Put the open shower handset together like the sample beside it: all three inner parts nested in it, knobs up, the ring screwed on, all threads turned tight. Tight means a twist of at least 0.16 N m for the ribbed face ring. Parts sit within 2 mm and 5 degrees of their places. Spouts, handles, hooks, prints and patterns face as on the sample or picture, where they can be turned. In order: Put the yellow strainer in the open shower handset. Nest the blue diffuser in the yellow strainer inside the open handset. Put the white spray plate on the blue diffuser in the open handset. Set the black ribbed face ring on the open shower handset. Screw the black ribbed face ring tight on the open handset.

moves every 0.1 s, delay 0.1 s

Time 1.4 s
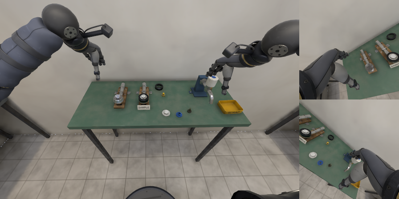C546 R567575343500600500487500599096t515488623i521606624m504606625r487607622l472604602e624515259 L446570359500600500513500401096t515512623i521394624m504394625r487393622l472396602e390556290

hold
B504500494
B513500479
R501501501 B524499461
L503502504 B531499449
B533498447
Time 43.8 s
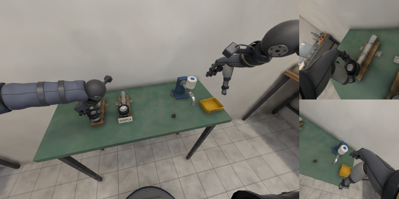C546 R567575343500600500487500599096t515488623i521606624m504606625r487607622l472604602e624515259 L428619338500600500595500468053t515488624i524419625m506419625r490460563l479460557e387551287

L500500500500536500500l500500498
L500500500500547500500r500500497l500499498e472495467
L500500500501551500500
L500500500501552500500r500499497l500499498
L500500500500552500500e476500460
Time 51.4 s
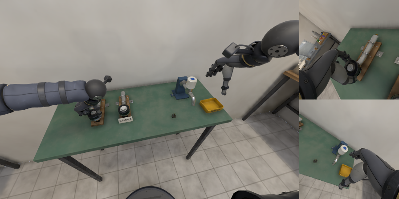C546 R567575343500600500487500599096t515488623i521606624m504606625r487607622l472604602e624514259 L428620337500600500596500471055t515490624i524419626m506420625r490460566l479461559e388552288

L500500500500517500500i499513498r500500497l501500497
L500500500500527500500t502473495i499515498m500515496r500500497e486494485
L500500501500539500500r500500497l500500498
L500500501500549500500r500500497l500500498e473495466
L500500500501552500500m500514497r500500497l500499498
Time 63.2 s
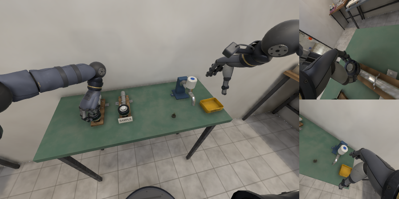C546 R567575343500600500487500599096t515488623i521606624m504606625r487607622l472604602e624515259 L429620337500600500541500591052t518488624i524420625m505421625r490457556l478458551e400552297

Lt495481497i499510499m501508498
Lt498494500i500503500m500502500
Lt500501500i500499500m500499500
Lt500502500i500498500m500498500
Lt499502500i500496500m500496500
Lt499504500i500495500m500495500r500500501
Lt498505500i500495500m501494500r500501502l500500503
Lt498503500r500502506l501502505
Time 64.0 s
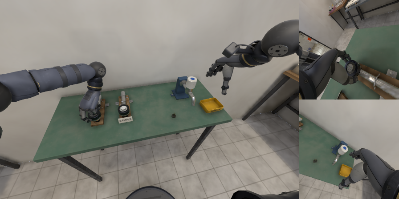C546 R567575343500600500487500599096t515488623i521606624m504606625r487607622l472604602e624515259 L428620337500600500542500591061t518493624i524416625m505417625r490457556l478458551e400551297

Lt498500500r500501504l501503504
Lr500503504l501502504
L500499500t499503500i500495500m500494500r500502503l500501504
L500494500r500501503l500500503
L500487499i500496500m500496500e500489499
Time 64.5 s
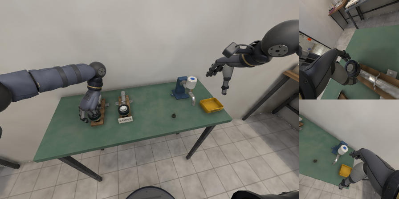C546 R567575343500600500487500599096t515488623i521606624m504606625r487607622l472604602e624515259 L428620337500600500542500591069t516495624i524412625m506412625r490461563l478461558e400551297

L500478499r500500502e502479499
L500469498t500501500r500499502e501475497
L501461492e496476493
L502459487e494472489
L502464483e495471488
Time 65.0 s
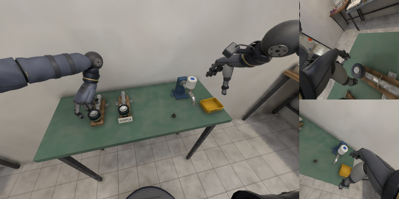C546 R567575343500600500487500599096t515488623i521606624m504606625r487607622l472604602e624515259 L428606335500600500542500591076t515499624i524408625m506408625r490460566l478461559e399541295

L502472481e493478488
L501482485
L501490490
L500496495499500500500
L500498499
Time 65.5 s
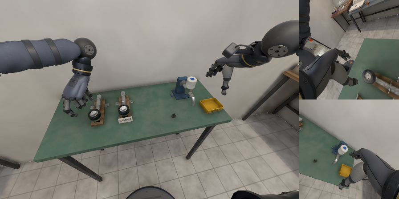C546 R567575343500600500487500599096t515488623i521606624m504606625r487607622l472604602e624515259 L430593327500600501542499591076t515499624i524408625m506408625r490460566l478461559e396532290

hold
hold
hold
hold
L500501501
hold
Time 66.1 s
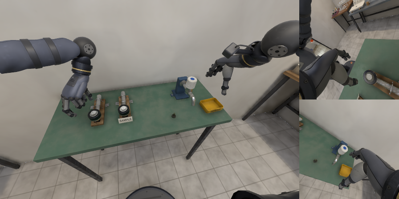C546 R567575343500600500487500599096t515488623i521606624m504606625r487607622l472604602e624515259 L430593327500600500542500591076t515499624i524408625m506408625r490460566l478461559e396532290

hold
hold
hold
hold
hold
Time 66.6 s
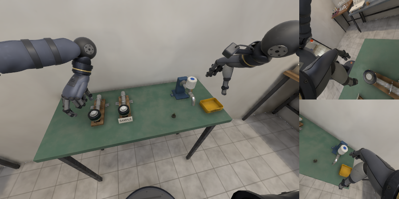C546 R567575343500600500487500599096t515488623i521606624m504606625r487607622l472604602e624515259 L430593327500600500542500591076t515499624i524408625m506408625r490460566l478461559e396532290

hold
hold
hold
hold
hold
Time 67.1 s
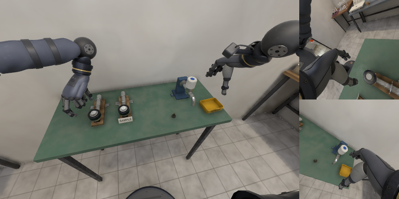C546 R567575343500600500487500599096t515488623i521606624m504606625r487607622l472604602e624515259 L430593327500600500542500591076t515499624i524408625m506408625r490460566l478461559e396532290

done
